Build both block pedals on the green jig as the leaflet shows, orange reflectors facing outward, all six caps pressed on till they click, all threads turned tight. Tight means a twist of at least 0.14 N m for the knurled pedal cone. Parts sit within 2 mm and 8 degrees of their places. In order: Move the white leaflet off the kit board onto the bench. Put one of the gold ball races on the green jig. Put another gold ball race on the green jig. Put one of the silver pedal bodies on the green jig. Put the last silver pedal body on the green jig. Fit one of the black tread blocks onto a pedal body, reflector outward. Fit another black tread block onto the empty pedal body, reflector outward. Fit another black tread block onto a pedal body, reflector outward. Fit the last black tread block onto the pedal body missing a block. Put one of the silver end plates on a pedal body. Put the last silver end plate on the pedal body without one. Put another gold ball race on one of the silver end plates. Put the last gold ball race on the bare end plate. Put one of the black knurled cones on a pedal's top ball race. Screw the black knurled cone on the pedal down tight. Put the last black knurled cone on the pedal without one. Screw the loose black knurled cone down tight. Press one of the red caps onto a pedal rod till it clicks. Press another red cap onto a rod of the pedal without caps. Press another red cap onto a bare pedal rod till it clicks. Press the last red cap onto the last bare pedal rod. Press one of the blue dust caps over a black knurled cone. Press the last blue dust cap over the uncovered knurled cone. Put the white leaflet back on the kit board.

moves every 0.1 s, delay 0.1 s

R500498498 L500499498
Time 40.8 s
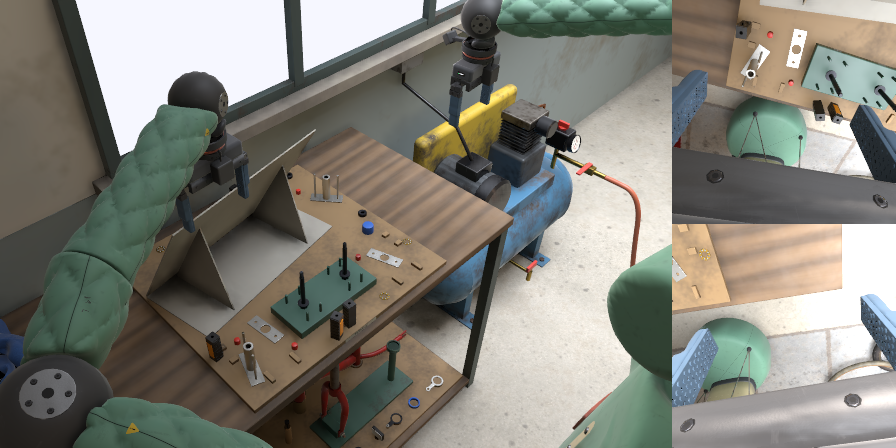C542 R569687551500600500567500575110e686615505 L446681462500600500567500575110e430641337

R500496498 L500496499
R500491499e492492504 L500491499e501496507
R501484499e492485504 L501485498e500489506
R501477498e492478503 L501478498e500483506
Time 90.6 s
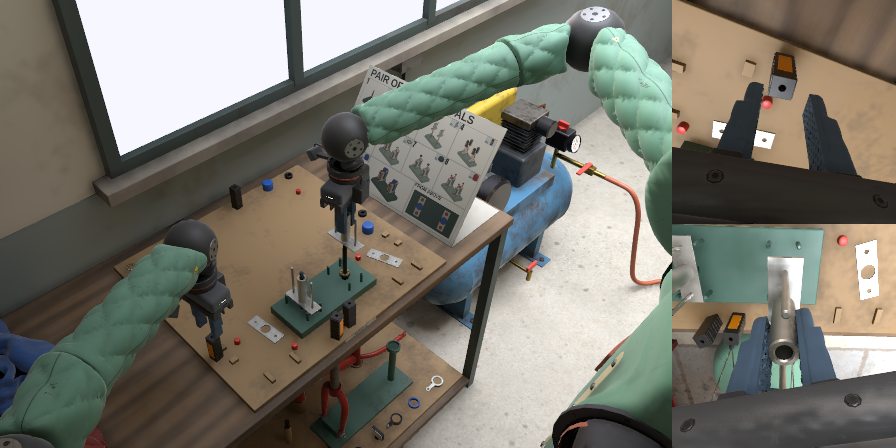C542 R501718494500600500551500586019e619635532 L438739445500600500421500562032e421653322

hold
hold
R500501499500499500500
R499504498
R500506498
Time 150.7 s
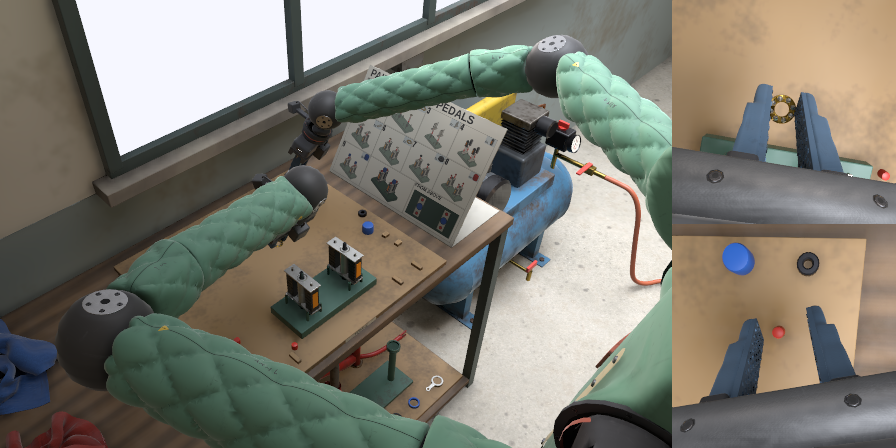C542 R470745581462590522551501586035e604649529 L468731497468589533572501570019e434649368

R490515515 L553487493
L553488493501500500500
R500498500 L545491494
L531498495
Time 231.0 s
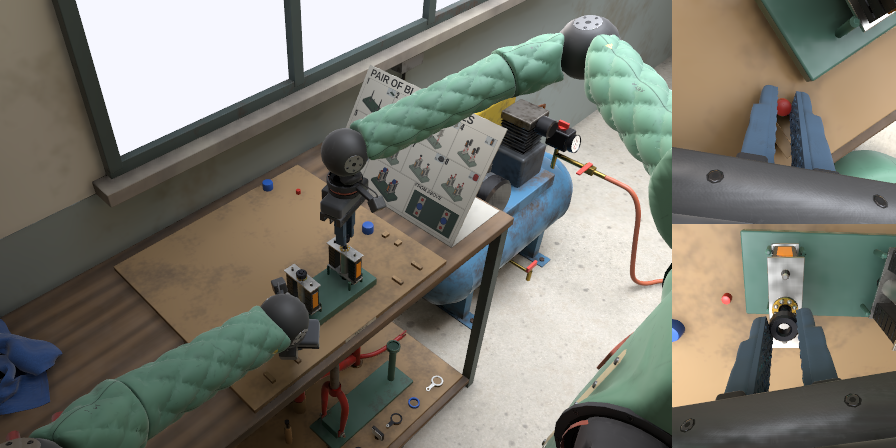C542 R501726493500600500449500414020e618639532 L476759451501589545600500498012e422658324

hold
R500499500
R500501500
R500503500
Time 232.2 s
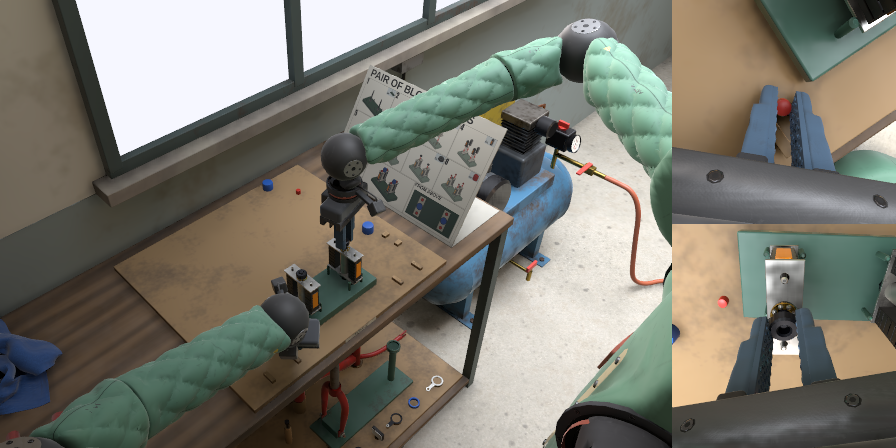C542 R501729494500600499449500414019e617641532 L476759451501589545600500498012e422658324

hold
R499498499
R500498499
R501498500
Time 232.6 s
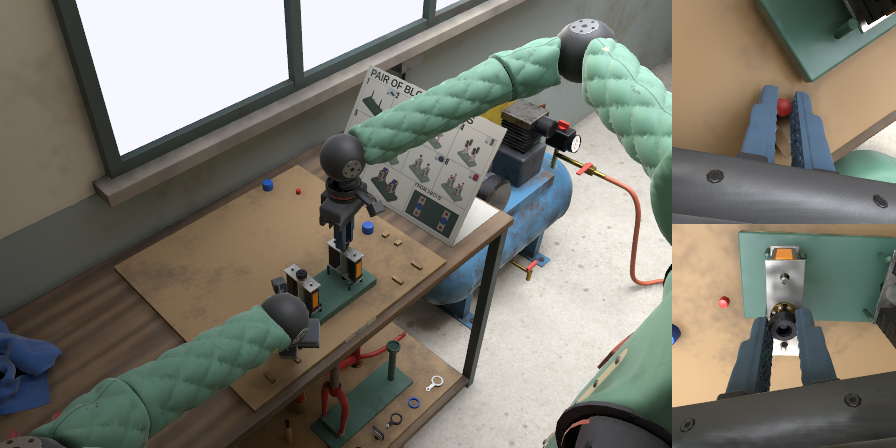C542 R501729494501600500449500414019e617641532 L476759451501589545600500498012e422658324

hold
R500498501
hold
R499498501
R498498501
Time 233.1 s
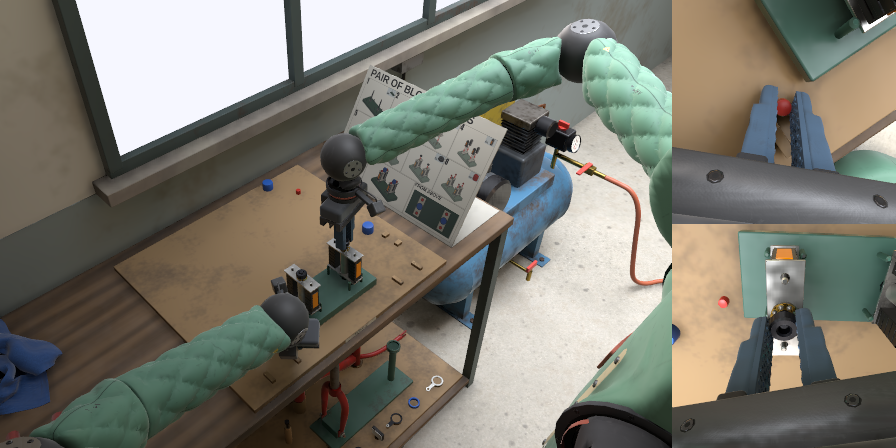C542 R501729494500600500449500414019e617641532 L476759451501589545600500498012e422658324

R499499500
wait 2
R500500500500500500510
R500500500500500500509
hold
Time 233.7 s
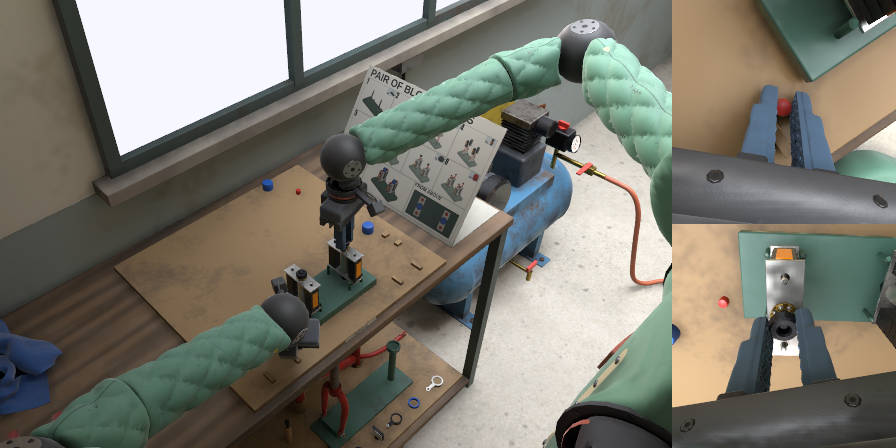C542 R501730494501600500449500414019e617641532 L476759451501589545600500498012e422658324

hold
R501498498501497501500
R501497498501492501500
R502498498500482501500
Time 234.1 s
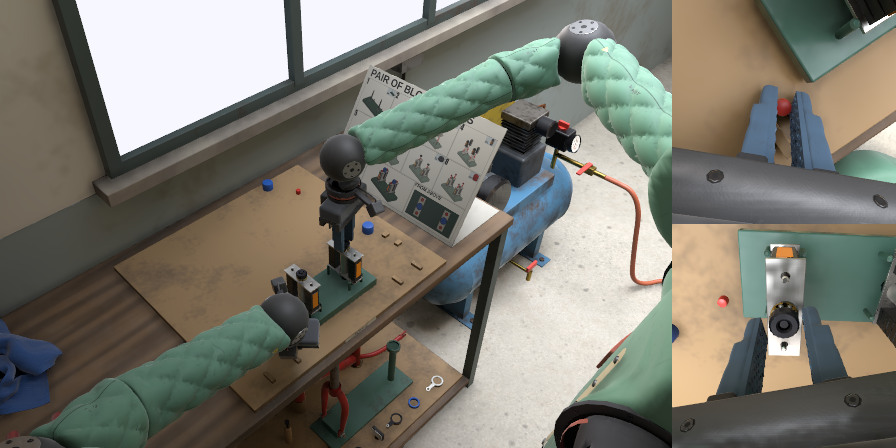C542 R501730494500600500451500413028e617641532 L476759451501589545600500498012e422658324

R501498498500469501500e494501499
R501499499500460500500
R500498499500458500500
R501499499500467500500e493502499
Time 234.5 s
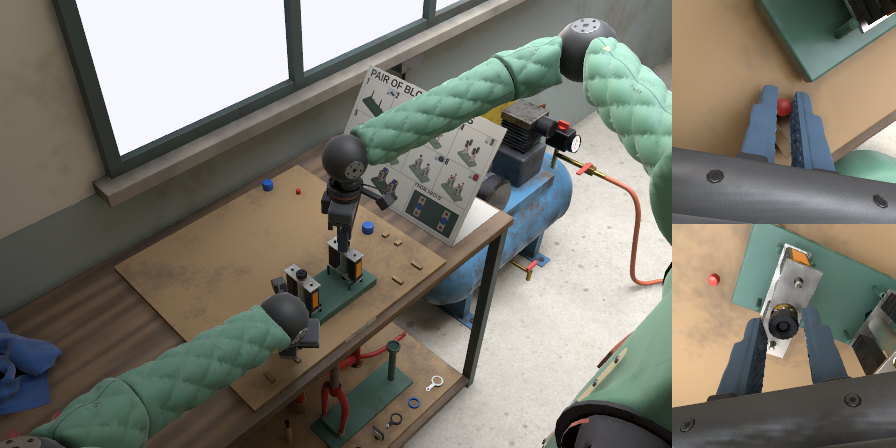C542 R501730494499600500490500401028e617640532 L476759451501589545600500498012e422658324

R500498499500484500500
hold
R501499499500500500500
R501499499500500500472
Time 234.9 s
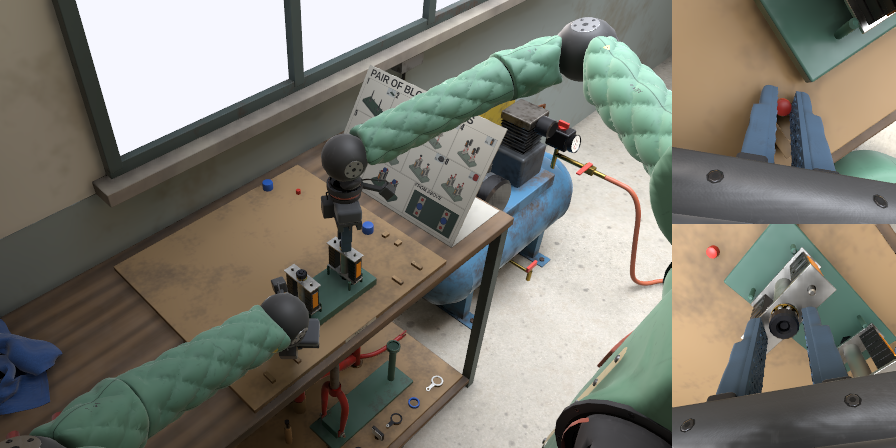C542 R501730494499600500520500402028e617640532 L476759451501589545600500498012e422658324

hold
hold
hold
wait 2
R500498499500512500500
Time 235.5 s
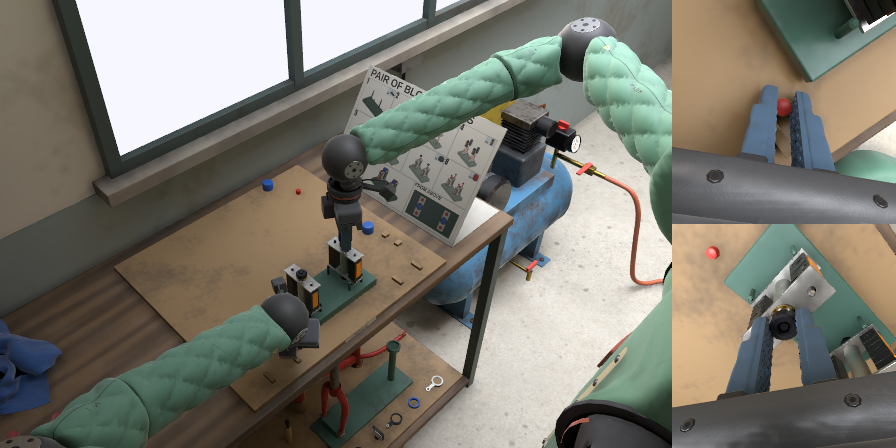C542 R501730494499600500520500402019e617640532 L476759451501589545600500498012e422658324

R500498499500534500500
R500498499501550500500e493504499
R500498499501556500500
R500498499500557500500e493504499
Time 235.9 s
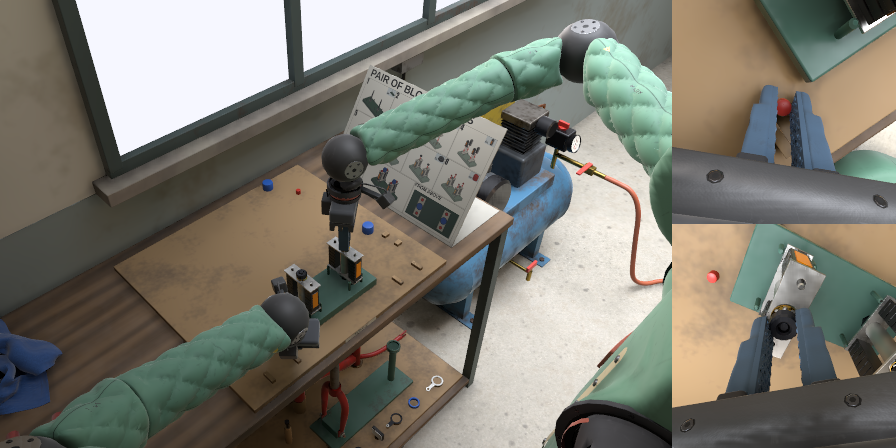C542 R501730494499600500477500403019e617641532 L476759451501589545600500498012e422658324

R500498499500557500500
R501499499501557500500e495502500
R501499499501556500500
R501499499500556500500
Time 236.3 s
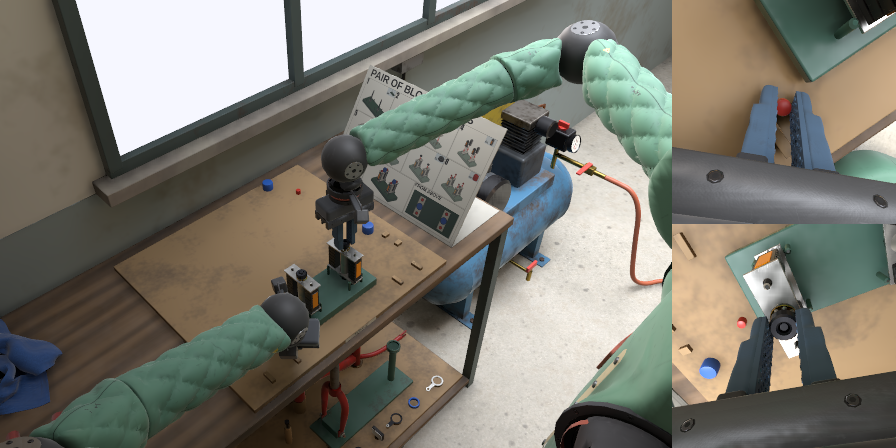C542 R501730494500600501412500452019e617641532 L476759451501589545600500498012e422658324

R501499499500556500500e493504499
R501499499500555500500
R500499499500555500500
R501499499500557499500e493507499
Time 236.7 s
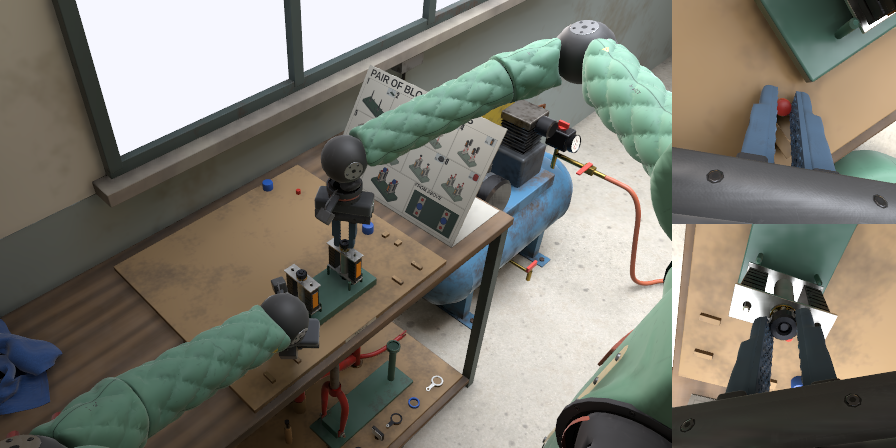C542 R501730494500600501405500531019e617642532 L476759451501589545600500498012e422658324

R501499499500555500500
R501499499500556500500e493504499
R501499499500557500500
R501499499500556500500e494505499
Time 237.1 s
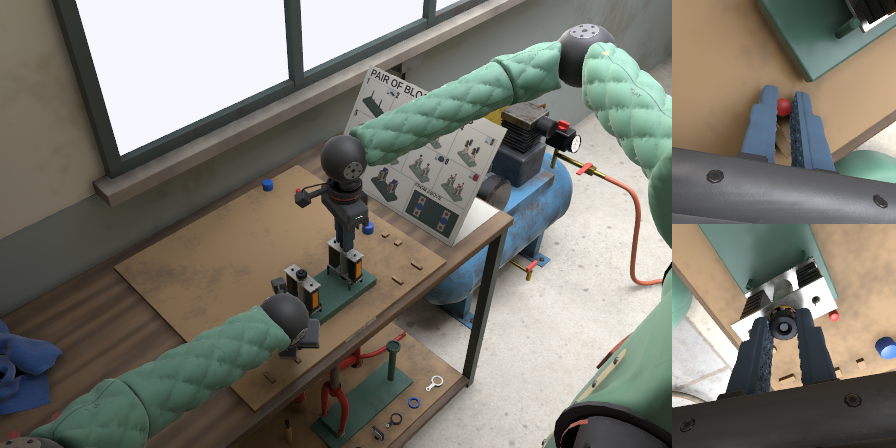C542 R501730494500600500460500592019e617643532 L476759451501589545600500498012e422658324

R501499499500556500500
R501499499500556500500e494506499
R501499499500556500500
R501499499500555500500e495505500
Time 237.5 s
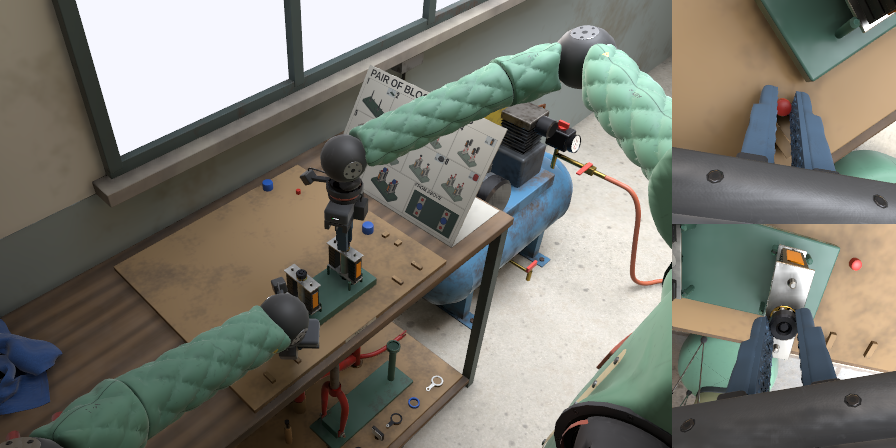C542 R501730494500600500541500591019e618644532 L476759451501589545600500498012e422658324

R501499499500557500500
R501499499500557500500e495505500
R500499499500555500500
R500499499500555500500e495503500
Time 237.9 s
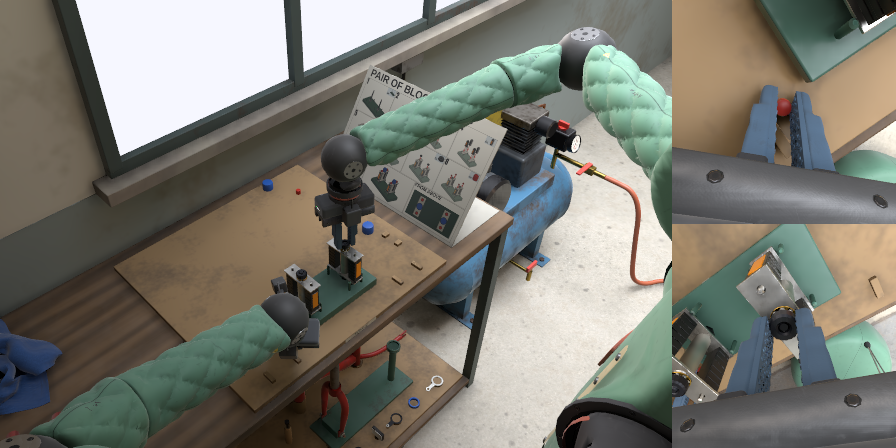C542 R501730494500600500595500531019e618645532 L476759451501589545600500498012e422658324

R500499499500555500500
R500499499500557500500
R500499499500557500500e497505500
R500499499500544500500
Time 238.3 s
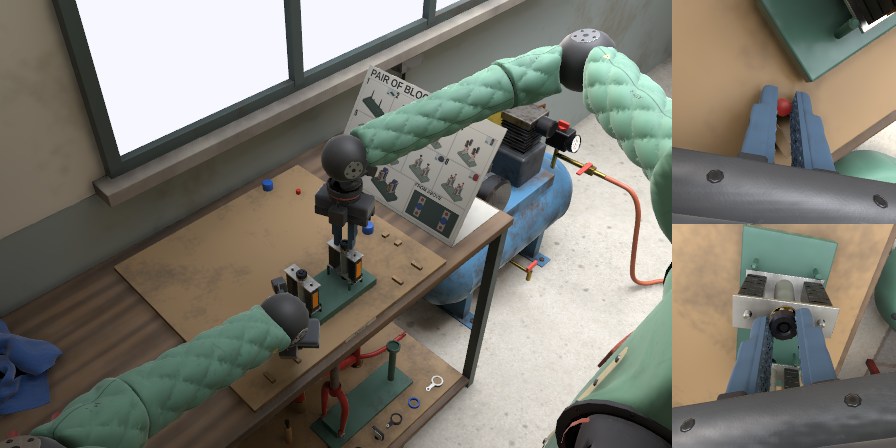C542 R501730494500600499587500451019e619646532 L476759451501589545600500498012e422658324

R500499499500521500500
R500499499500505500500
hold
hold
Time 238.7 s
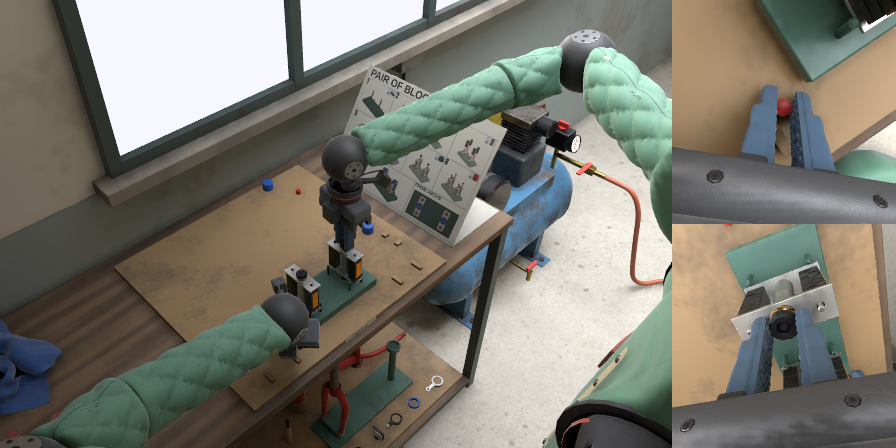C542 R501730494499600500562500421019e619646532 L476759451501589545600500498012e422658324

R500499499500500500510
R500499499500500500509
hold
hold
R501498498500487500500
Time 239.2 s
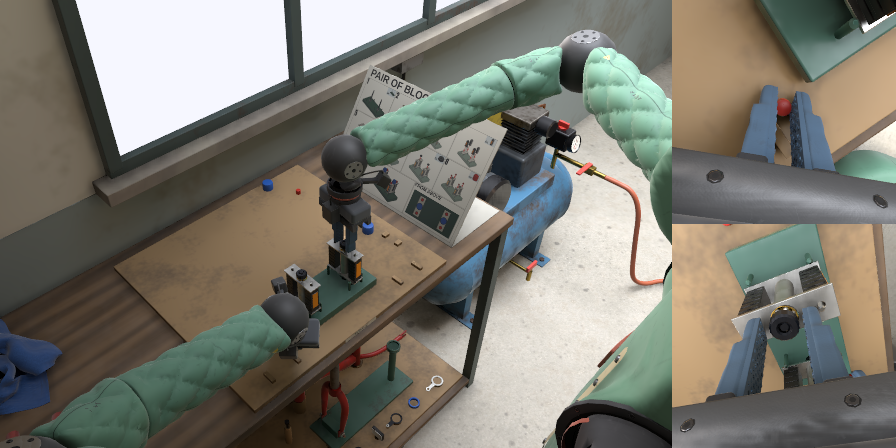C542 R501730494499600499561500421028e619646532 L476759451501589545600500498012e422658324

R501498498500466500500e493502499
R501498499500450500500
R500498499500445500500e494498500
R501499499500445500500
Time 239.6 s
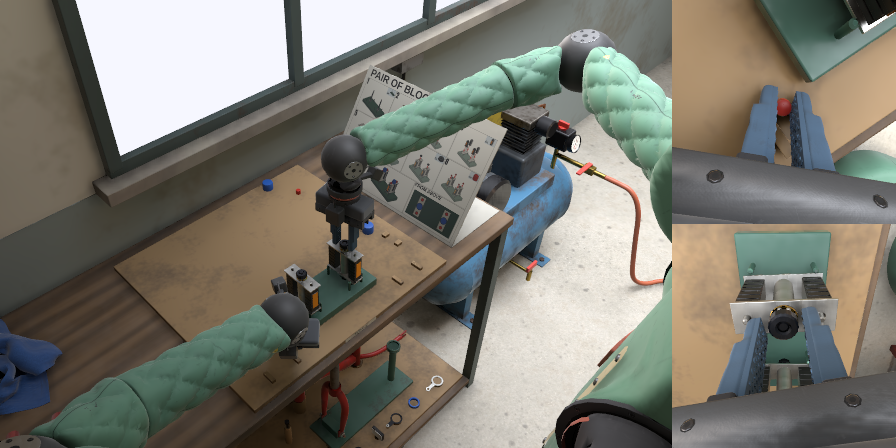C542 R501730493500600499589500454028e618646532 L476759451501589545600500498012e422658324

R500498499500444500500e494501500
R501499499500445500500
R501498499500446500500e493501500
R501499499500444500500
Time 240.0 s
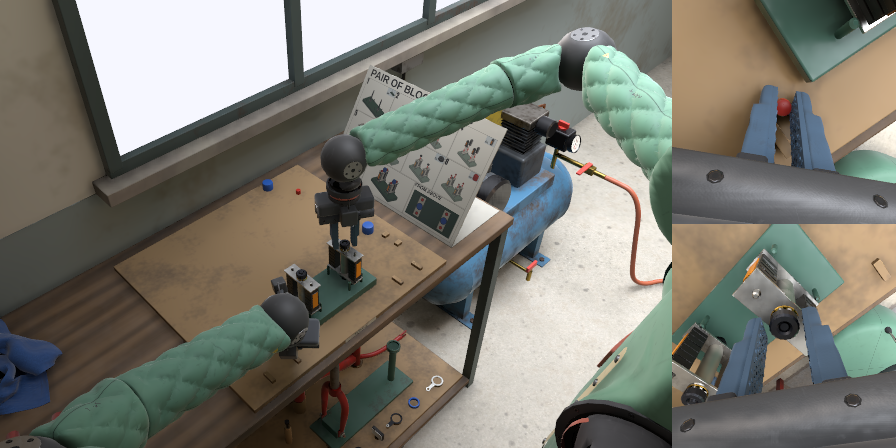C542 R501730493500600499590500543028e618645532 L476759451501589545600500498012e422658324

R500498499500444500500e493499499 Le501501505
R501499499500444500500
R500498500500445500500e493499499
R501499499500444500500
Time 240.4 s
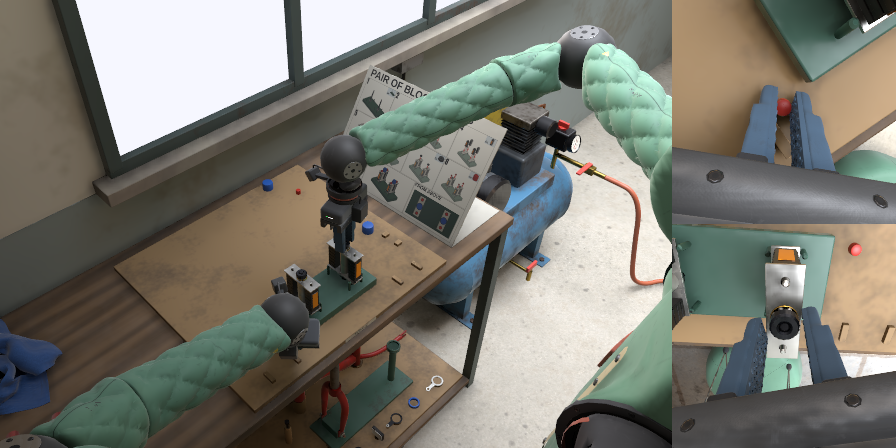C542 R501730493501600500530500596028e618644532 L476759451501589545600500498012e422658325

R500498499500444500500e493501499
R500498499500444500500
R500498499500445500500e493500499
R501499499500445500500
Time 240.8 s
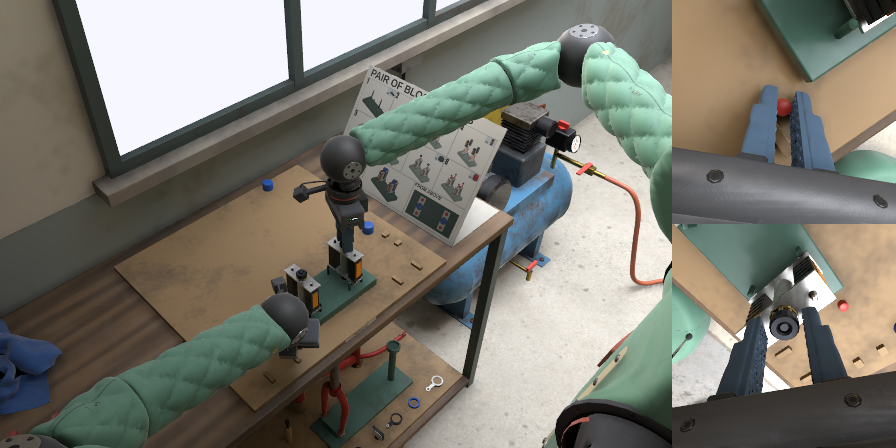C542 R501730493501600500459500591028e617643532 L476759451501589545600500498012e422657325

R500498500500445500500e493501499
R501498499500445500500
R500498499500444501500e494499499
R501500499500445501500
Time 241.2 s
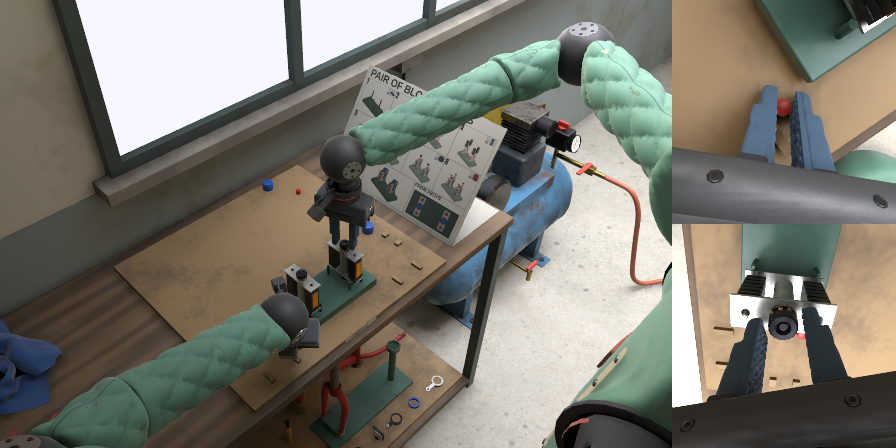C542 R501730493501600500403500523028e617642532 L476759451501589545600500498012e422658324

R500498499500444500500e493500499
R500498499500445500500
R500498499500444500500e493501499
R501499499500444500500
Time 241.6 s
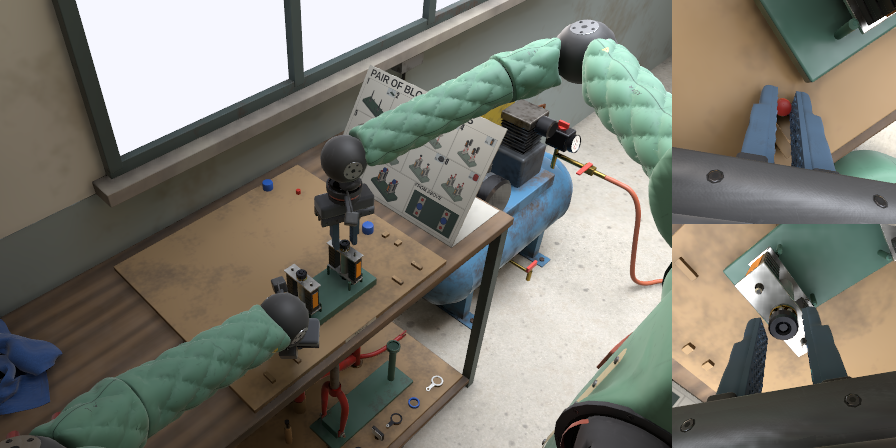C542 R501730494500600500412500453028e617641532 L476759451501589545600500498012e422658324

R500498499500444501500e494501499
R501499499500444501500
R501498499500445500500e496501500
R501499499500457500500
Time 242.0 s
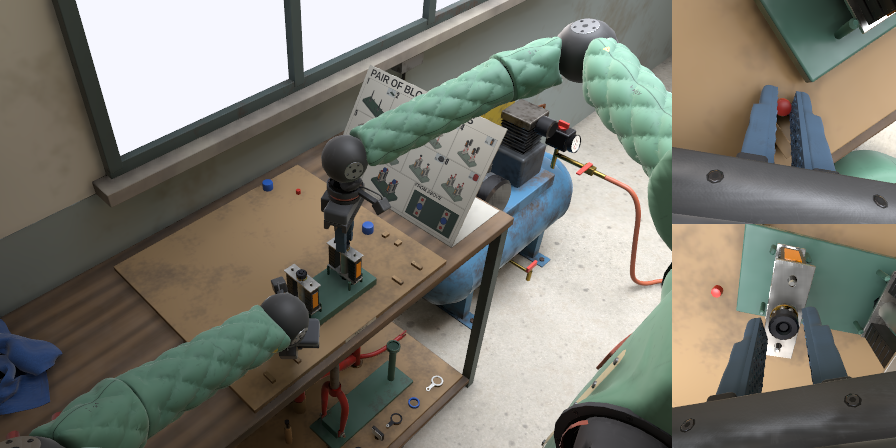C542 R501730494499600500475500403028e617641532 L476759451501589545600500498012e422658324

R500498499500479500500
hold
hold
R500498499500501500472
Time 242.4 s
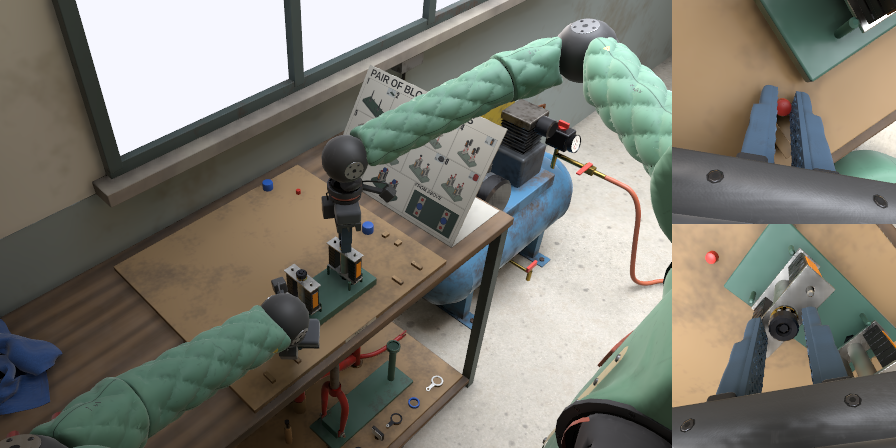C542 R501730494500600500515500401028e617641532 L476759451501589545600500498012e422657325

hold
hold
hold
R501499499500512500500
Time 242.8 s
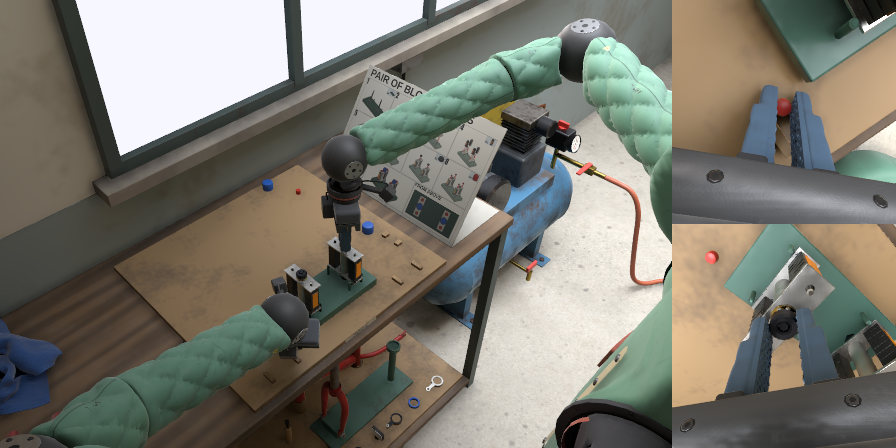C542 R501730494500600500514500401021e617641532 L476759451501589545600500498012e422657325

R501499499500534500500e493503499
R501499499501549500500
R501499499501555500500e493504499
R501499499500555500500
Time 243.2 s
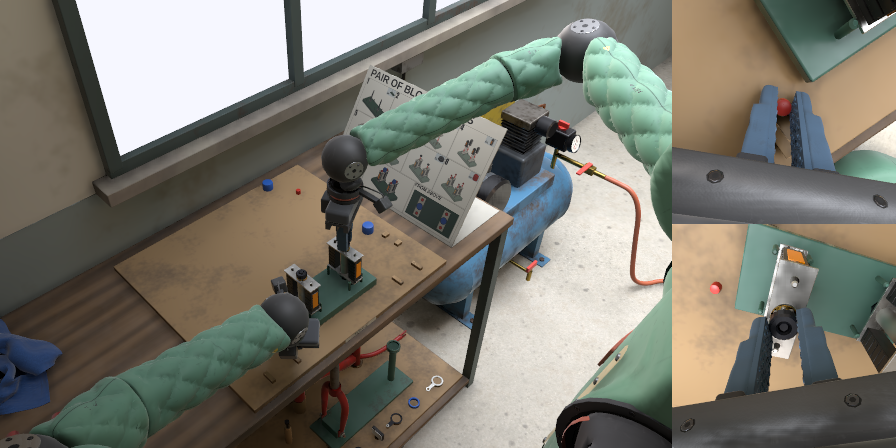C542 R501730494499600500462500407021e617641532 L476759451501589545600500498012e422657325

R501499499500556500500e493504499
R501499499500554500500
R501499499500555500500
R501499499500555499500e492504499
